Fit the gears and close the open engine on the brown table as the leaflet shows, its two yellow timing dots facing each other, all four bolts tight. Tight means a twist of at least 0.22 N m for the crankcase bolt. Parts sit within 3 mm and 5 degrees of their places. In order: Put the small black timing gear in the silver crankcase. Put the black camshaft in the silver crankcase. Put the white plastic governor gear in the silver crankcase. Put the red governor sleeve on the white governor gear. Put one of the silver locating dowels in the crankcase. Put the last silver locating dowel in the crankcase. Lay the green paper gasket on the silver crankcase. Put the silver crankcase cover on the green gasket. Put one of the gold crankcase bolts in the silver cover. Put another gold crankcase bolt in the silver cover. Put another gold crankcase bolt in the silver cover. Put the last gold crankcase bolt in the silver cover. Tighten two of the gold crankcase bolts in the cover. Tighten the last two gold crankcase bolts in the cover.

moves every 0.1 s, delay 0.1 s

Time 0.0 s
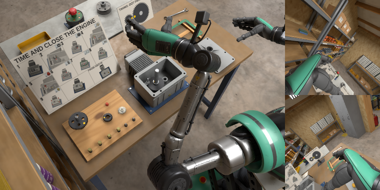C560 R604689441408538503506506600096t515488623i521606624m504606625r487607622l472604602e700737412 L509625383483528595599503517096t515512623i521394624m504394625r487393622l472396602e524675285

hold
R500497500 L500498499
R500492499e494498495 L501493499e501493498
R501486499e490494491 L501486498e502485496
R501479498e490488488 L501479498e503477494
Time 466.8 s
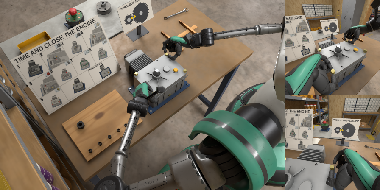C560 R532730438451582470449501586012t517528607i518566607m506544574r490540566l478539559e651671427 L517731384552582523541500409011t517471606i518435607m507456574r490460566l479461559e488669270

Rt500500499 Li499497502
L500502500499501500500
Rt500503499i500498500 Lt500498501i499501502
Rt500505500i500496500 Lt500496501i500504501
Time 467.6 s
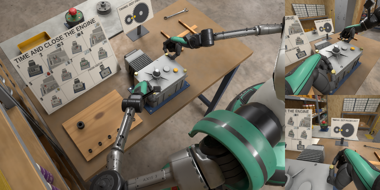C560 R532730438451582471449501586004t518533606i518561608m506544574r490540566l478539559e651671426 L516731385554582518533500405004t518467606i518439608m507456574r490460566l479461559e487667272

Rt500502500i501495500 Li499500500
Rt500499500i500499500
Rt500503498i500497498m500500499r500500499 Lt500495497i501507497m500500499r500500499l500500499
Rm500500498r500500498l500500499 Lt502488493i503514493m500500497r500500497l501500498
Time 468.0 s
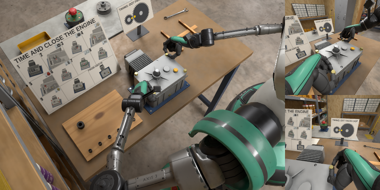C560 R532730439451582471449500586003t517533607i519559608m506544574r490540566l478539559e651671427 L516731385554582518533500405003t518466606i518439608m507456574r490460566l479461559e487667272

Rt501504499i501495498 L500502499500501500500t502483490i504518489l501499497
R500500498500505500500m500500498r500500498l501500498 L501502499500506500500t501486492i502515491m500500497r500500497
R500500498500510500500 L502502500500511500500t501486493i501516491m500500497r500500497l501500497
R500501498500512500500 L501502500499514500500m500500497r500500497l500500498
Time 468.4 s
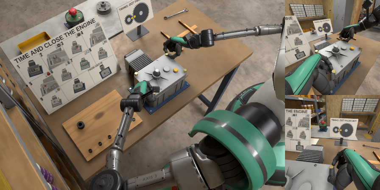C560 R532730439449582474455501589002t517534606i519558608m506544571r490540563l479539557e651673426 L516731385555582515526500403001t518464605i520441607m507456569r490460562l479461556e487667273

R500501498500513500500t501504498i501495497m500500499l500500499 L501502500499515500500t501485492i502517490m500500497r500500497l500500498
R500501498500513500500 L502502500500515500500t501485491i502518489m500500497r500500497l500499498
R500500498501513500500t501505498i500494497m500500499r500501499 L502502500500515500500t501484490m500500497l500499498
R499500498501513500500i500493497m500500499r500501498e493508497 L502502500500515500500
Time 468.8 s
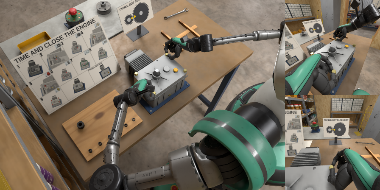C560 R532730439446582482469501595001t517535605i519558608m506544570r490540563l479539556e651676424 L516731385557582505509500400001t518464606i519441608m507456566r490460559l479460553e486669277

R499500498500513500500t501506497i501492496m500500499l500501499 L502502500500515500500i503518489m500499498r500499498l500499498
R499500498500513500500 L502502500500515499500
R499501498500513500500t502508497i502491495m500500499 L502502500500514499500
R498501498500513500500 L502502500500514500500m500500499r499499499l500499500
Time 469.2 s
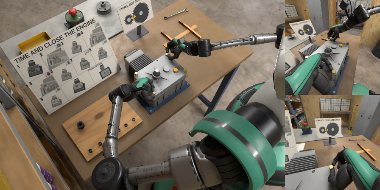C560 R532730439443582492487500599001t516535605i518558608m506544569r490541561l479540555e648679423 L516731385557582493489500401001t518465606i518441607m507455564r490459557l478459551e487672282

R498500498500513500500t503509496i502490494m500500498r499500499l500500499 L502502500500515500500
R498500499500509500500 L502502500500515500500
Rt503510496i502488493r500500499 L502502499500514500500r500498499e500501518
L502501499500510500500
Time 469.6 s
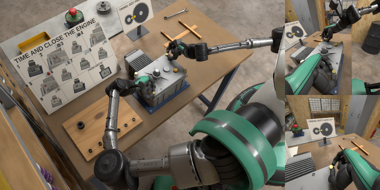C560 R532730439442582500501500600001t516535605i518558608m506544567r490541560l478540555e645683421 L516731385555582483471500404001t519465606i518441607m507455563r490458556l478458551e487674289

Rt504511495i503487492m500500499r500501499l501500499
hold
Rt504513494i503486491r500501499
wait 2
R499500500t504514493i503484490m500501499r500500499l500501499 L500500500500500500500
hold
Rt504515492i503483489m500500498r499500498l500501499
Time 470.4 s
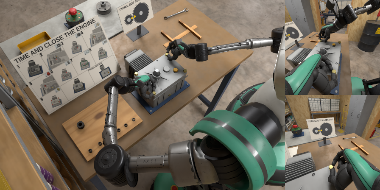C560 R532730439442582500501500600002t516535606i519558609m506545566r490542559l479541553e645683421 L516731385553582480466499406002t519465607i518442608m507455563r490457555l478458551e487673292

R499500499
R500500500t505517491i504482488m500500499l500500499 L500500500500500500500
hold
Lt501482488
Rt504518490i504482487m500500499r500501499l500500499
R500500500 L500500500500500500500
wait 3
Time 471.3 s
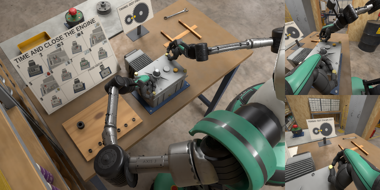C560 R533730439442582500501500600001t517535606i519558609m506545563r490543556l478542551e645683421 L516731385553582480466499406002t519465607i518442608m507455563r490457556l478458551e487673292

Rt503515492i503485489 Lt500485491i503514492
Rt501506498i501494497 Lt500494497i501506497
Rt500499500i500501500 Lt500501500i500499500
hold
Rt500497500i500502500 Lt500503500i500498500
Rt500497500i500503500 Lt500503500i499497500
Rt500494501i499507500m500499504r500498503l501498502 Lt500505500i499494500m500500501r500501501l500500501
